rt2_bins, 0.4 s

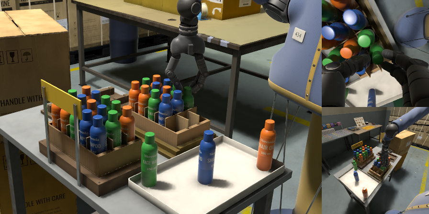R 573 -107 183, -2 1 -100, -95 32 2, 26, tips 0 -24 177, 15 24 178, -15 25 178. Base. Camera 1288 1064 706, -43 -81 -40, -89 46 3

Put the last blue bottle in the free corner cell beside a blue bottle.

0 146 180 142 126 127 124 204 128 128 128 128 128 128 128 127 128 128 128 128
